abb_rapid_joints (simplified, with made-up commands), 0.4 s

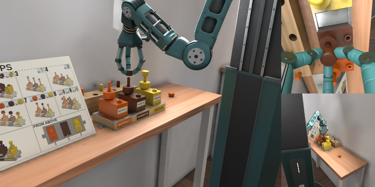R joints 47 7 122 -37 -105 -135, 263 -288 181, 0 -1 -100, 33 94 -1, 23, tips 0 -19 151, 18 10 151, -17 10 151. Torso joints 813. Base. Camera 705 587 397, -47 -83 -30, -88 48 4
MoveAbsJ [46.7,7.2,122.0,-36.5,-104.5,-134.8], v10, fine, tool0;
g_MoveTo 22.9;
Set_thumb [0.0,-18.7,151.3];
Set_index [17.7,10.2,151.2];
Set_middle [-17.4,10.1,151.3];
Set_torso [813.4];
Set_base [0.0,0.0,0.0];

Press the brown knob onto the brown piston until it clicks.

MoveAbsJ [47.5,7.1,120.8,-35.3,-103.5,-134.2], v20, fine, tool0;
g_MoveTo 7.8;
Set_thumb [0.0,3.3,139.3];
Set_index [-10.3,-5.8,132.2];
Set_middle [9.6,-5.0,133.2];
